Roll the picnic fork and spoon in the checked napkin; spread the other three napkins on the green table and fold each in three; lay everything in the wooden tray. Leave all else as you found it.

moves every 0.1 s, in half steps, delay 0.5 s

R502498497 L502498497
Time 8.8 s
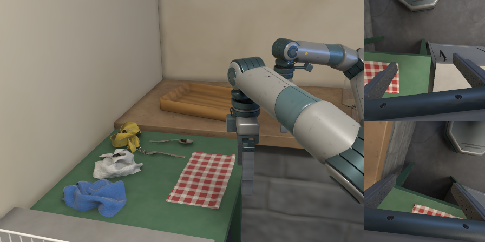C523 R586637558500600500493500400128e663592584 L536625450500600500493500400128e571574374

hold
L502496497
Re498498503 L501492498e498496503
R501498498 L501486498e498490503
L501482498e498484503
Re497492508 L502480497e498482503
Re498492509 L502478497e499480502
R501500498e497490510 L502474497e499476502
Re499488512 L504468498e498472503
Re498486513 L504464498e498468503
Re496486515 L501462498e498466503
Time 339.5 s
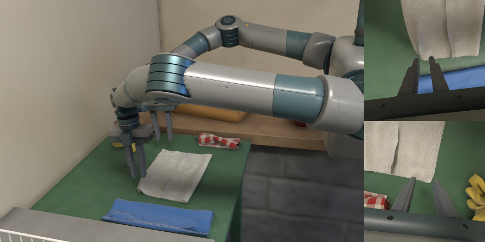C523 R479658579506600499404506528040e547561613 L461657512506600498596494471022e496556445

hold
hold
hold
R500498497
hold
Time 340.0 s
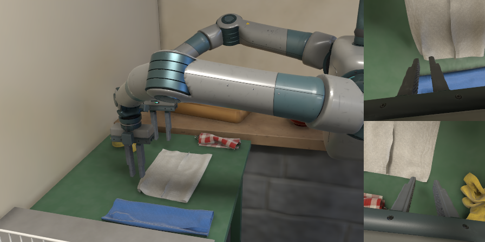C523 R477658579502600499404502528040e549560614 L460657512502600500596498471022e496555443

hold
hold
L504500501500500500495
L506512509
L508526519500500503500
L511536526
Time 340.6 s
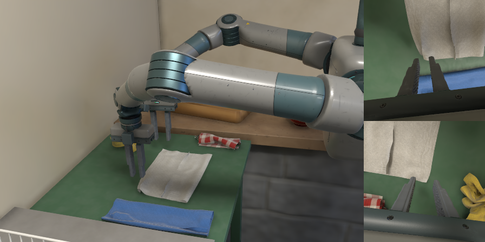C523 R477658579502600499404502528040e549560614 L460657512503600500596497471022e496555443

L512538527
L508532519500498503500
L506526509
L503520502
L501518498
L501518498
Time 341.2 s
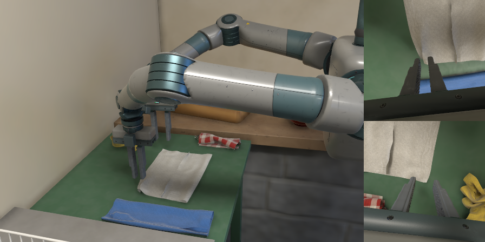C523 R477658579502600499404502528040e548560614 L461662515502600500596498471017e495558447

L501520498
L503520500
L504518498
hold
L501504498
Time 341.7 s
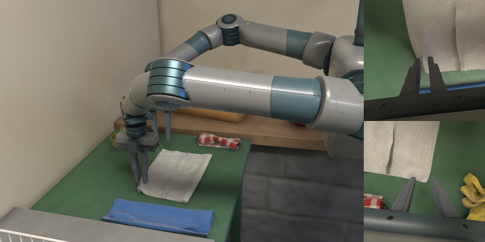C523 R477658579502600499404502528040e549560614 L462667517501600500596499472017e495561449

hold
hold
L503498500
hold
hold
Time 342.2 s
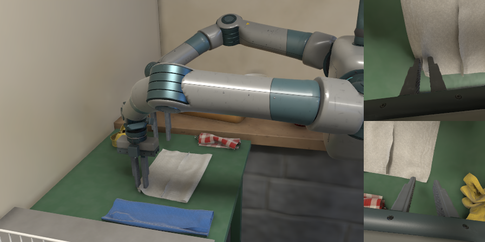C523 R477658579502600499404502528040e549560614 L462671517501600500596499472017e495563449

L503502500
L501504498
L501506498
L502506497
L504506498
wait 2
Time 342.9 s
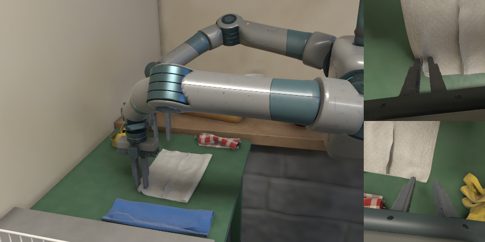C523 R477658579502600499404502528040e549560614 L462672517501600500596499472017e495564450

hold
hold
L500504497500500500515
L492504497
L488504496
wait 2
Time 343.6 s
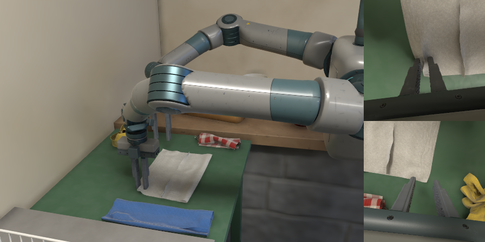C523 R477658579502600499404502528040e548560614 L462672517500600500596500472017e495564450

hold
hold
L498504496501500498513
L491504496
L489504494
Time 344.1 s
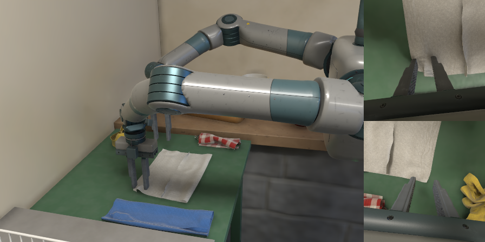C523 R477658579502600499404502528040e548560614 L460672517500600500596500472032e495564450

L494504495498500499500
hold
hold
hold
L501488498
L501476498
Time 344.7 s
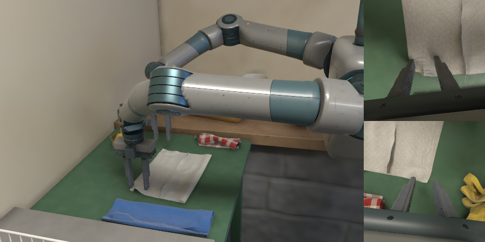C523 R477658579502600499404502528040e548560614 L459672517501600501596500472044e495565450

L501464498498502499500
L502458497
L497460498
R503498500 L488462496
L482466494
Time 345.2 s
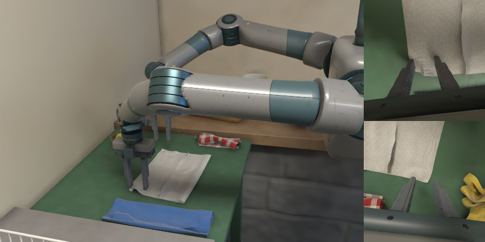C523 R477658579502600499404502528040e548560614 L458671517501600500596499472045e495565450

L479470494
L486480495
hold
hold
hold
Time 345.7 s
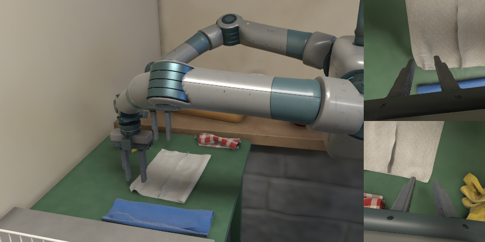C523 R477658579502600499404502528040e549560614 L457664517501600499596499471045e495561449

R500514500 L500510497500500500496
R499532502 L498520496
R498548503 L497532498
R496550502 L495534496
R499540502 L497528498
R500528500 L500522497
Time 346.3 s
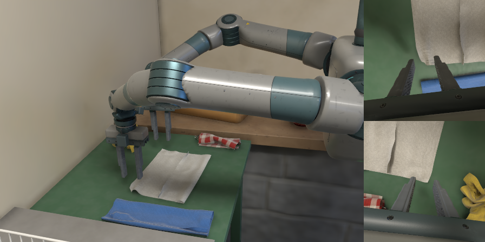C523 R477658579502600499404502528040e549560614 L455661516501600499596498471045e495560449

R503520500 L503518500
R503516500 L503516500
R501518498 L503516500
R501516498 L501516498
R501512498
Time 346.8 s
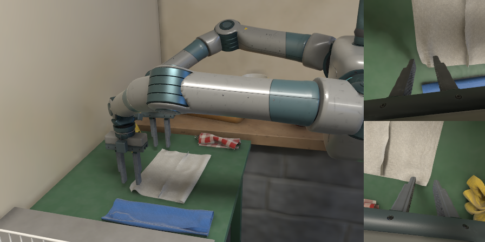C523 R476666580502600499404502528040e547566613 L454667516502600499596498471041e495565450

hold
hold
hold
hold
hold
